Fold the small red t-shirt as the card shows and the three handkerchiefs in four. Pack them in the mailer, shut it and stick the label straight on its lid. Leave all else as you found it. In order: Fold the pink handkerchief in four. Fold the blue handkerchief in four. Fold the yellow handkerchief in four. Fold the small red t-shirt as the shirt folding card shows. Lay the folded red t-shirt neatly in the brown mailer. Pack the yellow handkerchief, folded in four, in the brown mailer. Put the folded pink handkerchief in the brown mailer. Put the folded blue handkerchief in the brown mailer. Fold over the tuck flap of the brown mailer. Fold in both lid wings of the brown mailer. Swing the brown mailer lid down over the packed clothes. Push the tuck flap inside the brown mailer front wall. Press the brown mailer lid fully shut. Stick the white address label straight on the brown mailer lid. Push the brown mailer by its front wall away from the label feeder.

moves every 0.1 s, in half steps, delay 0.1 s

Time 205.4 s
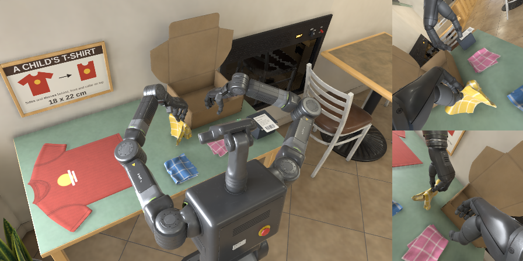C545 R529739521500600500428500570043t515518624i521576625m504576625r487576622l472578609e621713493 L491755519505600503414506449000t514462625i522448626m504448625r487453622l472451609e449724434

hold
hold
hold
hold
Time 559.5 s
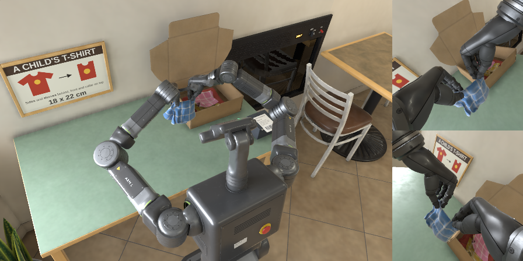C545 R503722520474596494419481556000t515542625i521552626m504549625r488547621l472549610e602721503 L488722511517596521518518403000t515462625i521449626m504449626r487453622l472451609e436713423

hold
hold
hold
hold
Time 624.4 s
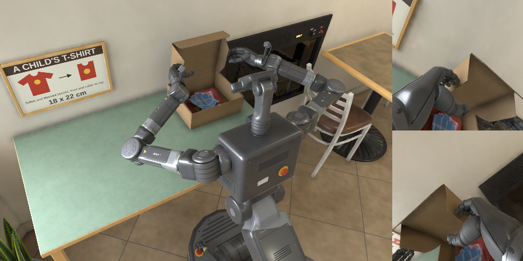C545 R551718598402520493493501600061t515508624i521583625m504586626r488586621l472588609e669725543 L495718566555521581582500443061t515492624i522417625m504415625r487414622l472412609e448749460

R510512481502494499500 L509512479500504500500
R511514480i499500500 L507514478500504500500i500499500
R510514478500496500500 L509516477500504500500
R512516477500494500500i500501500 L510516475500506500500i499499501
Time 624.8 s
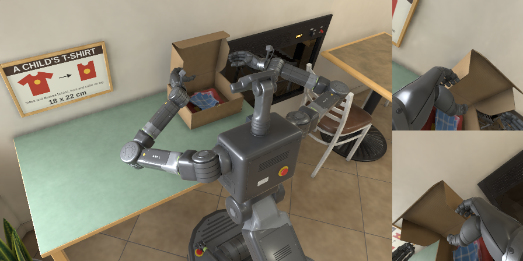C545 R554722595403521490490500599061t515508624i521583625m504586626r488586621l472588609e672725540 L497722562558521579581500441061t515492624i522416625m504415625r487414622l472412609e447752456

R513518478500494500500i500502500 L509516477500506500500i499499501
R516520478500494500500 L507520475500506500500i500499500e492508475
R516520478 L507522475i500499500e493508474
R513522478500496500500 L507524475500504500500e495512473
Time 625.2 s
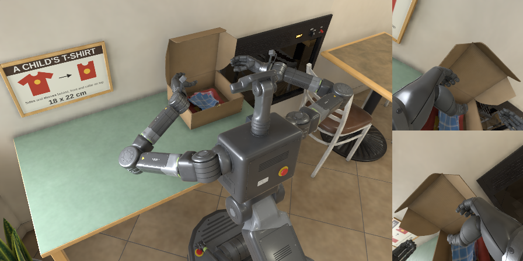C545 R557726590403521486486500599062t515508624i521585625m504586626r488586621l472588609e676725536 L499726557560521577579500438062t515492624i521415625m504415625r487414622l472412609e446754451

R513524478500494500500 L510524475500506500500
R513526478 L507526478500506500500
R511524480500496500500 L507526478
R511526480502496499500 L507528478500502500500
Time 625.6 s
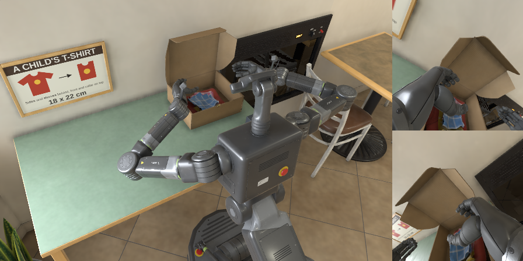C545 R560732586404521483483500599062t515508624i521585625m504586626r488586621l472588609e679725532 L501732552563521575577500436062t515492624i521414626m504415625r487414622l472412609e446757446

R511526482502496499500 L507526478500504500500
R508528482500496500500 L507526481
R507526483 L506526482500502500500
R508524485499498498500 L505526485500502500500
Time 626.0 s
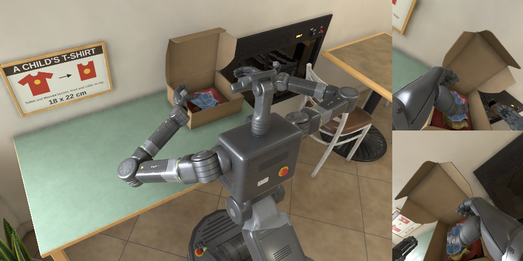C545 R562738583404521481481500598062t515508624i521585625m504586626r488586621l472588609e681725530 L503738548564521574575500434062t515492624i521414626m504415625r487414622l472412609e446761441

R507524486 L504526486500502500500
R506522489500498500500 L504524489e498508483
R505522490 L504522489502502499500
R505522490 L504520489
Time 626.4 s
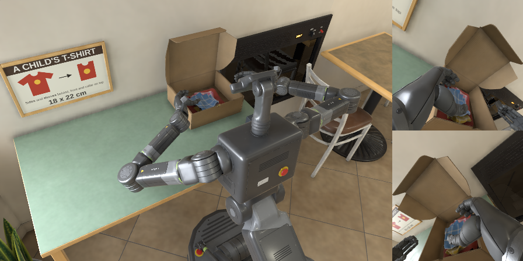C545 R564744581404521480480501598062t515508624i521585625m504586626r488586621l472588609e682725528 L504744546565521573574500433062t515492624i521414626m504415625r487414622l472412609e447763437

R502518490 L502518490500502500500
R501516492 L501516492
R502514493502498499500 L500514494
L500508494
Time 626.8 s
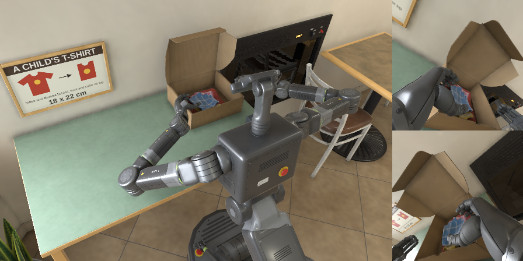C545 R565748580405521479479500598062t515508624i521585625m504586626r488586621l472588609e682725528 L504748545566521572574500433062t515492624i521414626m504415625r487414622l472412609e447766434

R500500497
hold
hold
R497484505500502497500t500499500i500501500l500501500 L494484502m500499500r500499500l500499500
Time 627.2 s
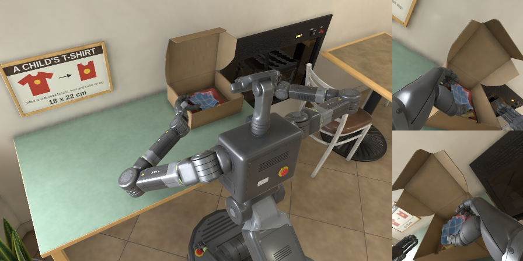C545 R565748580405521479479500598062t515508624i521585625m504586626r488586621l472588609e682725528 L505748545566521572574500433062t515492624i521414626m504415625r487414622l472412609e448766434

R496468511501502492500i500502500m500501500r500501500 L488470508500498500500t500501500i500499500m500498500
R496458517502504487500l500501500 L485462510r500499500l500499500
R497456518502504487500t500498500m500502500r500502500l500501500 L482460510500498500500t500502500i500498500r500498500l500499500
R497454524504504486500i500501500r500501500 L478456511500496500500i500499500
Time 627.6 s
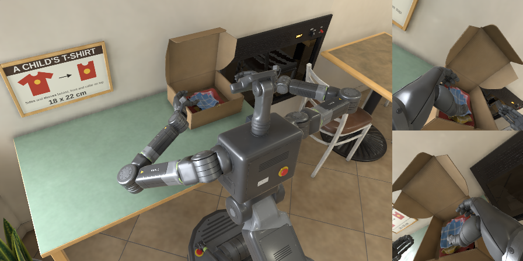C545 R564741583406529482481501598064t515507624i521587625m504587626r488587621l472590609e681724529 L502741547565521573575500433065t515493624i521413626m504413625r487413622l472411609e446762437

R497452527502504485500t500498500i500502500r500502500l500501500 L474454512500496500500t500502500i500498500m500498500r500498500l500499499e488468516
R499450530504506483500m500501500 L471454515500496500500i500499500e486464515
R500452534504506483500t500498500m500501500l500501499e481508524 L465456515500496500500i500499500r500499500l500497499e488466510
R504454539504506489500m500501500r500501500 L459458514502496499500i500499500r500499500e488470505
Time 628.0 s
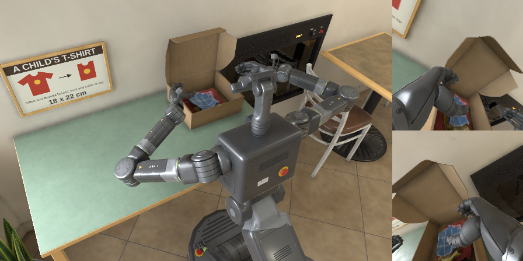C545 R564731590409540486485500599068t515506624i521588625m504588626r488589621l473589609e678725533 L495732551563521575577500436068t515495624i521412626m504412625r487411622l473412610e443755440

R510460545500506494500t500498500i500501500m500502500r500501500l500503499 L455460512t500502500m500499500r500498500
R518456551501506502500 L444460509504498499500i500499500r500499500
R526460557501506504500i500502500r500501500 L433460505504498499500i500498500m500498500r500499500l500499500
R530464562501504507500r500501500 L428464502503498497500r500499500
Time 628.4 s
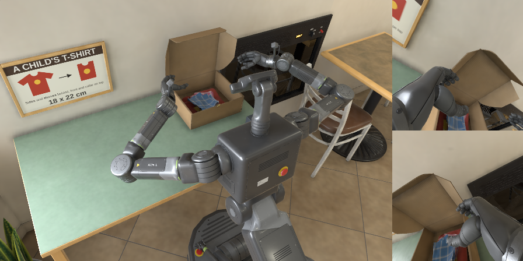C545 R568724602409541490489500599071t515504624i521589625m504590626r488590621l473592608e675726537 L484724553562519576578500437071t515496624i521411626m504410625r487410622l473408608e440749438

R534466566501504507500t500499500m500501500r500502500l500501500 L425464502505498496500t500501500l500499499
R532468567500506506500 L424470507r500499500
R525472566500506506500t500498500i500501500m500502500l500502499 L427472511503498497500t500502500i500499500m500499500r500498500l500498499e491470487
R510476560500506506500r500501500 L436476518503498497500l500500501e494474500
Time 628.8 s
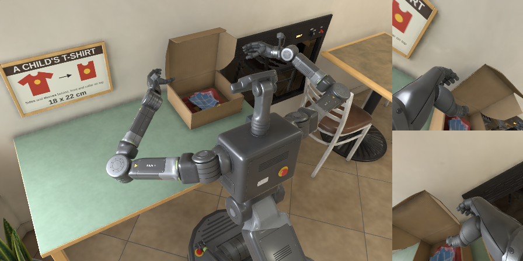C545 R574717616407537493492500600073t515503624i521591625m504591626r487592621l473591608e671728541 L468717555562516577578500438073t515497624i521409626m504409625r487409622l473407607e438743434

R500480555501506507500i500501500 L449480526503498497500i500499500m500499500e499482514
R487484549499502511500 L461484537504500499500l500499500
R476488545499498517500 L470488542506500498500l500498499
R470492545499496517500 L474490546
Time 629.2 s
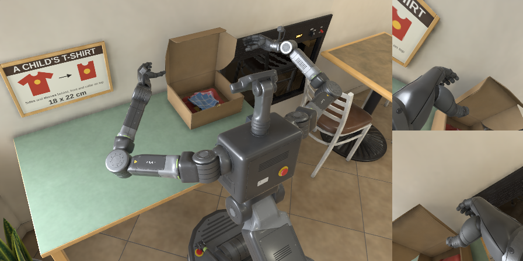C545 R572714628404529493493500600075t515502624i521591625m504592626r487592621l473591608e663730548 L459714563562513578578500438075t515498624i521408626m504409625r487407622l473407608e439740439

R469492543500496518500i500501500 L477488547503498497500i500499500m500499500
R466492540500496518500 L481490548505498496500
R465492539499496517500 L484492548
R464492534499496514500 L485494547503500497500
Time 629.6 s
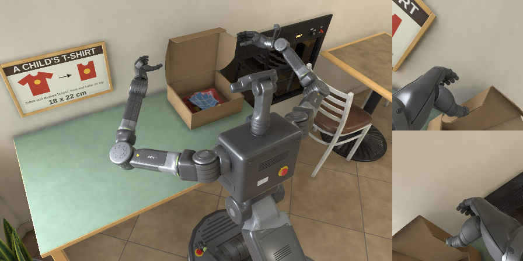C545 R565712638402516489489500599075t515502624i521592625m504592626r487592621l473591608e651735555 L455713574562510578579500438075t515498624i521408626m504408625r487407622l473409608e441739449

R462494530499496514500t500499500r500501500 L488494545504500499500
R463496524501496513500 L493496541504500499500e513490539
R469498519501498510500 L495498534
R481496509500500506500 L497496518502498499500
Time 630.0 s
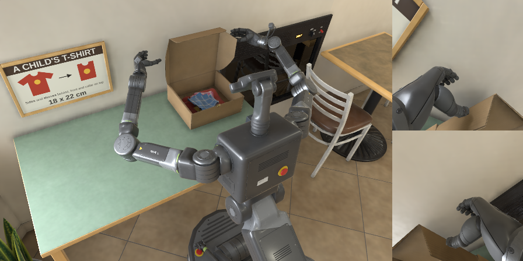C545 R557712644401507486486499599076t515501624i521592625m504592626r487593621l473591608e640737560 L453712584562507578578501438076t515498624i521408626m504408625r487407622l473409608e443737457

hold
L499496496
R500498497500500500500
hold
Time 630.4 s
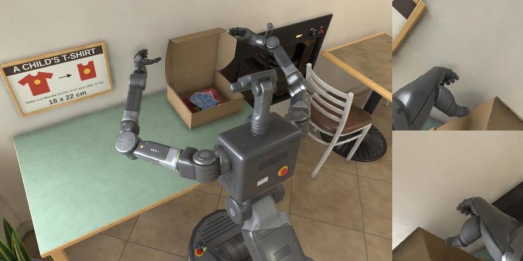C545 R556712644401506486486499599076t515501624i521592625m504592626r487593621l473591608e639737560 L453712585562507578579501438076t515498624i521408626m504408625r487407622l473409608e444737458

hold
hold
hold
R502494496e503492500 L502496496
R503492495 L502496496
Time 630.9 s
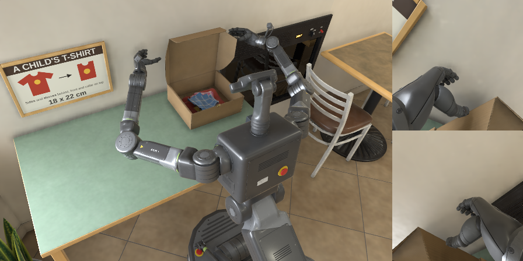C545 R556712644401506486486500599076t515501624i521592625m504592626r487593621l473591608e639737560 L453712585562507578579501438076t515498624i521408626m504408625r487407622l473409608e444737458

hold
R499496496
hold
hold
R494498487500498500500 L510498496500502500500
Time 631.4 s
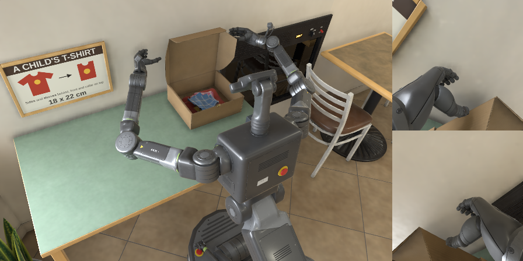C545 R557711644401506486486500599076t515501624i521592625m504592626r487593621l473591608e640736560 L453712585562507579579501438076t515498624i521408626m504408625r487407622l473409608e444737458

R490498477500496500500 L522498494500504500500
R488500474 L526498493500504500500
R489500475502496499500 L524498495500504500500
R486498478502494499500 L524498497500506500500
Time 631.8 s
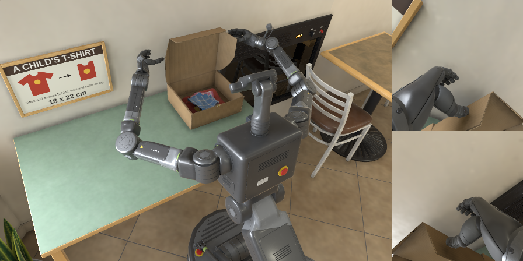C545 R554712640402507484484499599076t515501624i521592625m504592626r487593621l473591608e642737559 L458712584564507577577501436076t515498624i521408626m504408625r487407622l473409608e444738458

R486496478502492499500 L523498499500508500500
R483496478502490499500 L521498500500510503500
R484496479502488499500 L521498500500512503500t501501500
R484496479502486499500t501500500 L523498502500512503500
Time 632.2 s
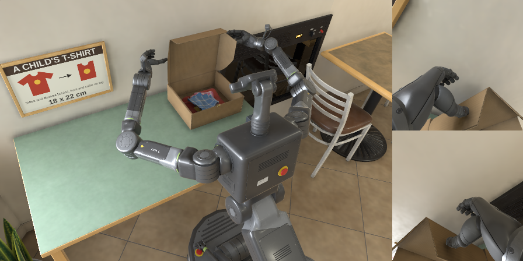C545 R551712635403508477477499597076t515501624i521592625m504592626r487593621l473591608e641738559 L462712584569508572572501431075t515498624i521408626m504408625r487407622l473409608e444737459

R486496481502486499500 L523496502500512503500e504492510
R484496482502488499500 L521496503500514503500e506494513
R484496482503488497500t501499500 L520496501500514503500t500501500e509500516
R484496482503488497500 L520498501500512503500e510506518
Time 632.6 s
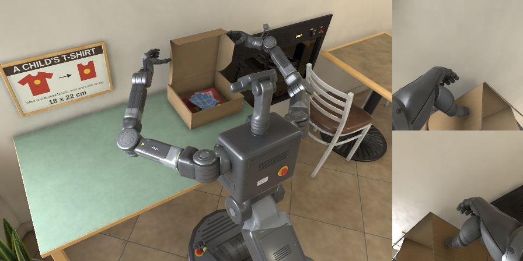C545 R548712632406510468467498595075t515502624i521592625m504592626r487593621l473591608e638738560 L467712585576510565565503424076t515498624i521408626m504408625r487407622l473409608e445736462

R484496482503486497500 L521498503500512503500e511506519
R483496483504486499500 L520498504500514503500t501501500
R484496485504486499500t501499500 L518498506500514503500
R484498485503488497500 L518498506500512503500
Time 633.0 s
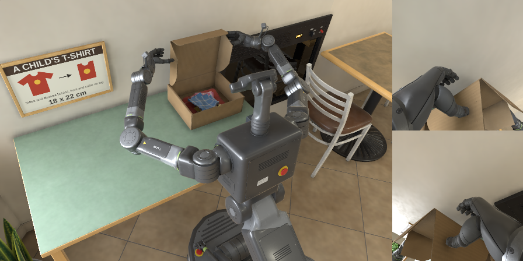C545 R545712629410512458458496590076t515501624i521592625m504592626r487593621l473591608e633737562 L471712586582512557557504418076t515499624i521408626m504408625r487407622l473409608e448738466

R484498485503488497500t501499500 L518496503501512504500i500499500
R484498485503488497500 L517498501500512506500i500501500
R486496483504488499500t501500500r500499500l499502499 L517498501501512504500t500499500m500501500l499498499
R486496483504488499500i500499500 L518498503501512504500t500495500
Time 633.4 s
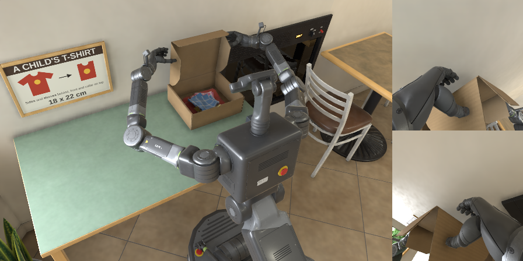C545 R543712626414514450449494586076t515501624i521592625m504592626r487593621l473591608e628736563 L475712587586514549548506413076t515499624i521408626m504408625r487407622l473409608e451739470

R487496485506490498500i500501500 L518498503501510504500t500490500i500503500m501503500r500501500
R487496485506490498500t500505500i500498500m500499499 L517498501501510504500t500499500i500501500m501500500l499497499
R490498485506490498500t500509501i500495501m500497500r500499500l499503499 L513498499502510506500t500501500m500501500r500502500l499498499
R494498487504492499500t500514500i500492500m500496499 L510498496502508506500r500501500
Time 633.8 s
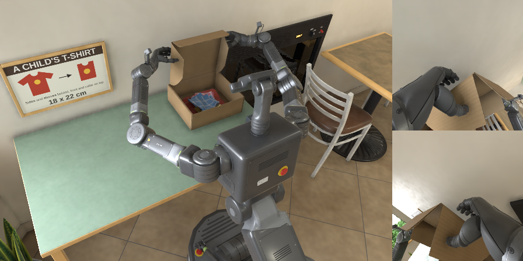C545 R541712623419517444442492581071t515504625i521590626m504591625r487592621l473590609e624734564 L479712588589517541541508409071t515495624i521410626m504409625r487408622l473409609e453739474

R497500487507494499500t500509500i500495500m500497500r500497500l499501500 L510498494502506506500t500501500i500501500m500502500r500502500l500499500
R500502484510496499500t500509500i500496500m500496500r500498500 L509500489504504507500t500495500m500501500
R503504482510496499500t499493500i500502500m500500501r500497500l500499500 L511502485505504509500t500490500i500504500m500502500r500503500l499499500
R506506479508498501500t498491499 L513504481505504509500t501485500i500506500m500503500r500502500
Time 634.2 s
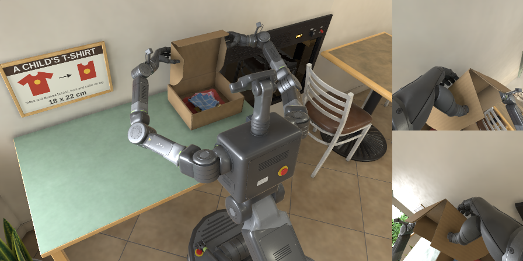C545 R541713621422521442439487578058t516513625i521585626m504587625r488589621l472590609e624735564 L481713586590521538536512408066t515492624i521411626m504411625r487411622l473409609e453739474

R507504475508498501500i500502499m500499500r500497500l500498500 L514506480505502509500t500490500m500504500r500502500l500502501
R510504475510496499500t499495499 L513506478507502508500t499504500i500501500m500502500
R510504475511496501500t500504500i500499500r500499500 L514506477507502508500t499508500r500501500
R506502482t502511501i500496501m500498500 L510502484504502505500t499509500
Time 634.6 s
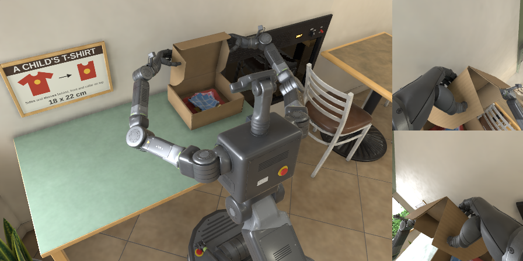C545 R543715616423525441437482575067t514504624i521587625m504586625r488587621l473588609e629738562 L483715582589525537533518408062t515490625i521414626m504414625r487412622l473411609e452742470

Rt502512501
Rt501508500i500497500r500495500l500495500
R499498496t501504500i500499500r500494500
Rt501501500l500496500 Lt501494500i500503500m500502500
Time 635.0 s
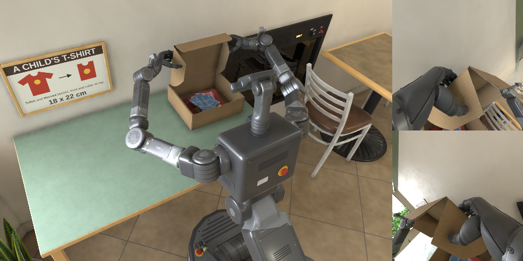C545 R543715615423525441437481575060t514511624i521586626m504585625r488584621l473584609e630739562 L484715581589525537533519407066t514495625i521414626m504414625r487413622l473411609e452742470

Rt501500500r500499500 Lt501487500i500505500m500503500
L502498496t501484500i500507500m500504500r500505500l500502500
R502500490503500500500l500499500 L503500492503500503500t501489500i500505500m500502500r500506500l500506500
R505502485507500502500t500501500 L507502486505500506500i500506500m500504500r500508500l500509500
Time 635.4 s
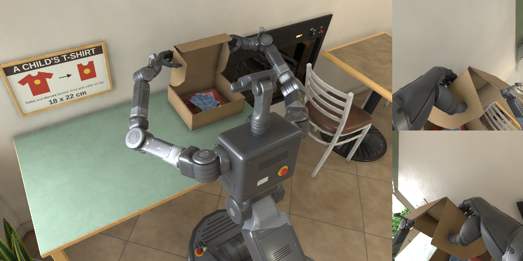C545 R544715615423526441437480575061t515509624i521585626m504585625r488583622l473583609e630739562 L484715581589526537532520407054t515485625i521416626m504416625r487417622l473414610e451742470

R507504481510500502500 L510504484505502506500t501497500m500504500r500507500l500508500
R507504481511498501500e519506494 L511506482507502508500t501498500i500504500l500504500
R506506479511498501500t501500500i500500499m500501500r500501500l500502501 L513508481508502509500t501500500i500501500m500501500r500501500l500498500e493508485
R507506478513498502500t500499500i500501500r500503500l500505501 L514510480508502509500t500504500i500497500m500497500r500495500l500494500
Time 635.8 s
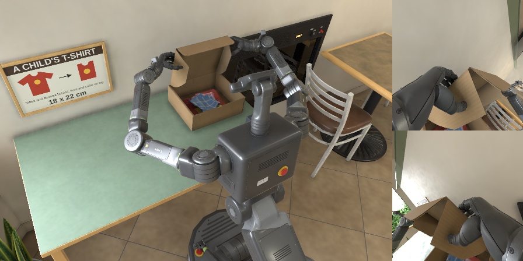C545 R545717611423529443436474572061t515509624i521585626m504585625r488583621l473583609e635741561 L486716578588529537530526408053t515486625i521419626m504419625r487421622l473421609e450744467

R509506477513498502500t500498500m500502500r500504500l500506500 L514510480508502509500t500506500i500495500m500495500r500493500l500493500
R509510477513498502500t500498500i500501500 L514510480508502509500t500504500i500498500m500497500r500495500l500495500
R510510475514498504500 L513510478511502509500t500506499i500497499m500497500r500496500l500495500
R509512474515498505500t500498500 L514512477512502511500i500498500
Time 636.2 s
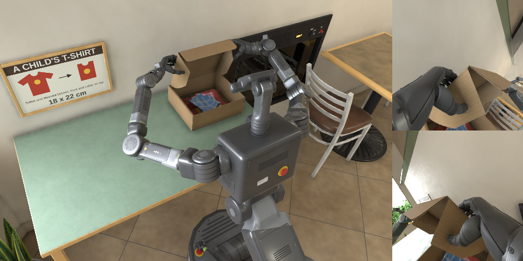C545 R548719607424533445436466568065t515507624i521587625m504587625r488587621l473588610e639744558 L489719574586533538526534410062t514491625i521415626m504415625r487414622l473412609e449747463

R509512474517498504500 L514514477510502512500t501504499
R509514474515498502500t500498500i500501500r500501500l500502499 L514514477510502512500t501503500m500499500r500499500
R509514474515498502500 L514514477512502514500
R509516474517498504500 L516516478512502514500
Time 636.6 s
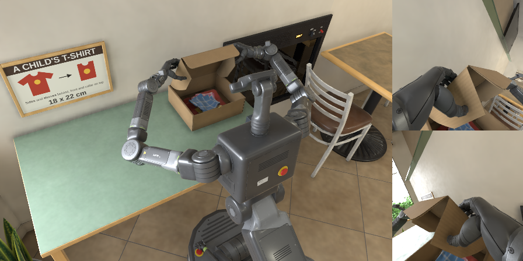C545 R550723602424538448436456563067t515506624i521588625m504587625r487588621l474586610e644748556 L492723569584538539521544413068t514496624i521413626m504413625r487413622l473410609e448751459

R509518474518498503500 L516518478512500514500t501500501
R507520475518500503500t501499500m500501500l499504499 L514520477512500514500m500499500r500499500l500499500
R507520475518500503500 L513520478512500514500t501499500
R509520477518498503500 L514520480512502514500t501498500
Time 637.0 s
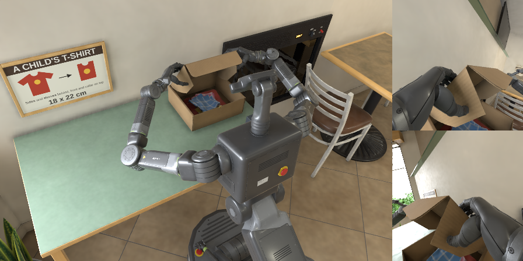C545 R552727598423543453436447556068t515505624i521588625m504588625r487588621l473589609e648752552 L495727565580543543516553417069t515496625i521413626m504412625r487412622l473410609e448755455

R507522478517498504500 L513522481512502514500t501499500m500501500
R507522478517500504500r500501500l500501500 L513522481512500514500t501493501i499503500m500503500r500504500l500501500
R506522479517500504500 L511522482512500511500t500488500i499506500r500502500l500505500
R507522481517500504500t501501501e517510486 L510522484512500511500t500493500i500504500r500506500l500505500
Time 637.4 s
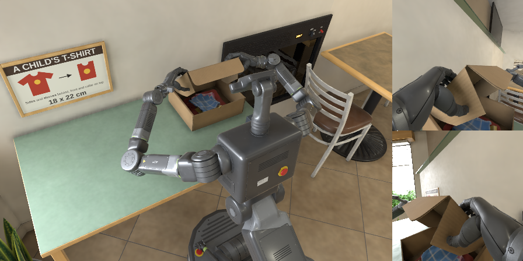C545 R554733594422547458437438548069t515504624i521588625m504588625r487588621l473590609e652755549 L497733562575547546510562422065t515493625i521413626m504414625r487414622l473414610e448759452

R506522482515500502500e517510486 L510522484510500512500m500503500l499503499
R506520482515502502500 L508522485510498512500t501498500m500502500l499501500
R504520483514502504500 L508522485511498509500t500499500i499500500m500500499r500499500l500499500
R504518486514502504500t500503500i500498500m500499500r500495500l499497500 L507520486511498509500t500501500i499499500m500498500r500496500l501498500
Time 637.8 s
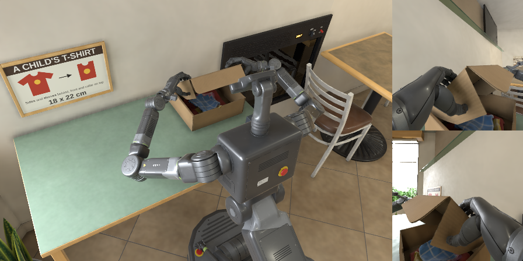C545 R555738591421549464439432541069t515504625i521588625m504588625r487589621l473589609e655758545 L499737559571549551505568427062t514492625i521414626m504415625r487417622l473417611e449763448

R504518486514500504500t500507500i500496500m500498500r500494500l499495500 L508520488508498509500t500501500i500498500m500497500r500496500l501498500e502510485
R502518487511500504500l499497500 L506518489508500509500t501500500i500501500m500500501r500499500l500501500e502508487
R504518489510502502500i500496500m500498500r500499500l499500499 L505518490508500509500t501500500i500499500m500499500r500499500l500498500
R504516489510502502500t501506500i500496500m500497500r500499500l499501498 L506516492508498506500t501501500r500499500
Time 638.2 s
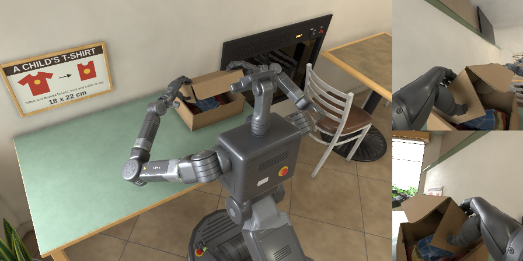C545 R556742589419550470441427535065t514506625i521587625m504587625r487584622l473581611e657761542 L500742557567551554500573432065t514493624i521413626m504413626r487414622l474416611e450765445

R502514490510500502500 L506514492507498505500l500499500
R502512493507500502500t502503500 L505510493505500506500r500499500
R500506494t502501500i500498500m500499500 L502506496t501500501
Rt502500500
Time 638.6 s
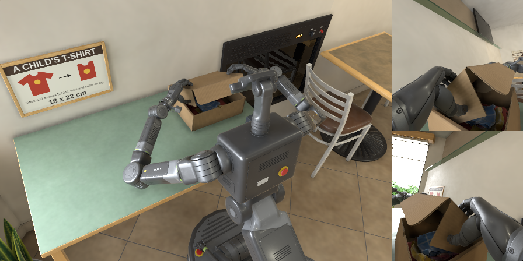C545 R557745588418551473443425532064t514507625i521586625m504586625r487584622l472583609e657763540 L500745556565551557498575434067t514494624i521412626m504412625r487412622l474415610e451768444

Rt502500500i500499500 Lt502500501
hold
R500498497t502500500 Lt502499500
R504498502 L496498495
R508498503 L493498492
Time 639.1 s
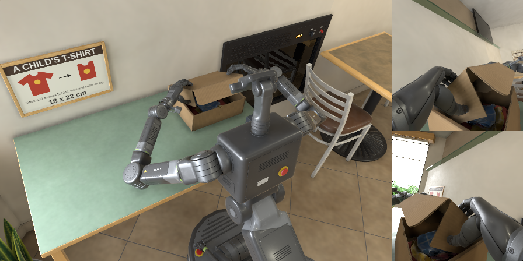C545 R557745588418551472442425532065t514506624i521586625m504586625r487584622l472583609e657763540 L500745556565551556498575434067t514494625i521412626m504412625r487412622l474415610e451768443

R511498504t501500500 L491498492
R514498504 L489498491
R514498504 L488498492t502498500
R512498505 L488498492
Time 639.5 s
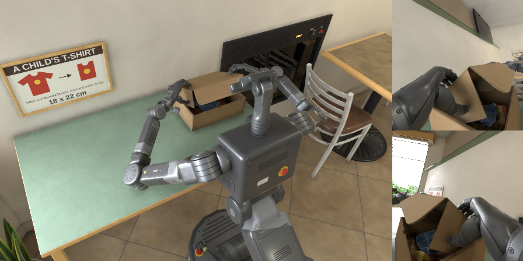C545 R560745590418551472442425532066t515505624i521586625m504586625r487584622l472583609e658763540 L498745555565551556498575434067t515494625i521412626m504412625r487412622l474415610e450768442

R508498503 L486498491
R506498500i500499500 L488496489500498500500
L488490489495496504500t499500500m500499500r500498500l499498500
R502498499 L490482488494492508500t499501500l499496499
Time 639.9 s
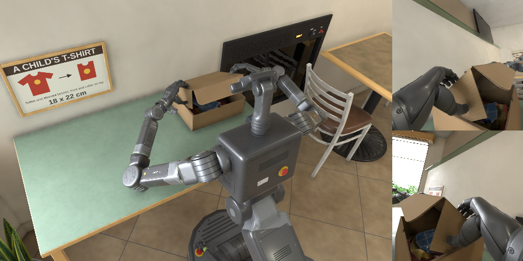C545 R561745591418551472442425532066t515505624i521586625m504586625r487584622l472583609e658763540 L495745553564552557498575434066t516493625i521412626m504412625r487412622l474415610e449767440

Ri500503500m500503500r500506500l500506500 L490470485494488511500t499502500l499495499
Rm500504500r500507500l500508499 L490458482492488512500i500499500l499495499
Ri500503500r500505500 L491450481491488511500
Ri500501500m500501500r500501500 L497446481489488512500t500502500e476442497
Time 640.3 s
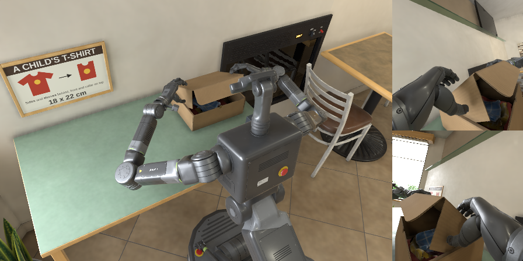C545 R561745591418551472442425532069t515505624i521589625m504589625r487590622l472590609e658763540 L493738550555560558498571429068t515494625i521412626m504411625r487411622l473411609e443755437

Rl500501500 L502448485489488512500t500498500i500502500m500501500e481450506
L509450486489486515500t500500499i500501500r500501500
L523452490488484516500t500499500
Rl500499501 L537450494488484516500t500494500i500504500m500503500l500501500
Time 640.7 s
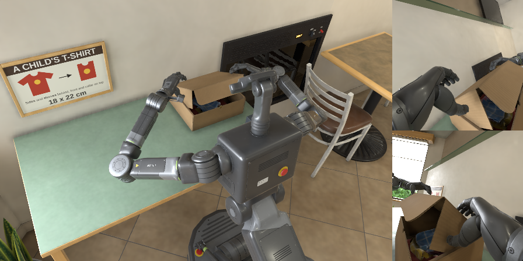C545 R561745591418551472442425532069t515505624i521589625m504589625r487590622l472591608e658763540 L493728548542570558498565424067t515494625i521413626m504412625r487411622l472410609e440745440

L554450498488484516500t500498500i500501500m500501500r500501500
Rl500499500 L562454502488484516500t500494500i500502500m500502500r500501500
Rl500501500 L568460505488482516500t500502500i500499500m500499500
L569470506488482516500m500500501r500501500
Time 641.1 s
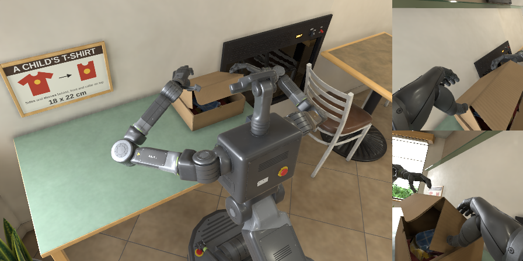C545 R561745591418551473442425532069t515505624i521589625m504589625r487590622l473588609e658763540 L504719548526579555501557418060t515490625i521415626m504414625r487412622l472411609e443735458

L567484510489486515500m500499500
L564496513489488512500m500501500
L565506517491488511500
L568510520492490509500r500501500l500501500
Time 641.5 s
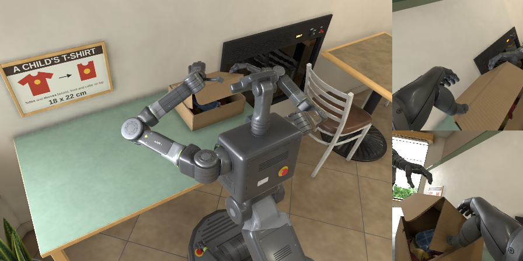C545 R561745591418551472442425532069t515505624i521589625m504589625r487590622l473590609e658763540 L518717551513585550505550414064t515492625i521414626m504414625r487413622l472411609e453725475

L569514522492492509500t500496500i500502500m500501500e559466565
L565516520492492509500t500501500i500499500e557468556
L555516518495490510500t500497500i500502500m500501500
L546518516495492510500t500501500i501500500
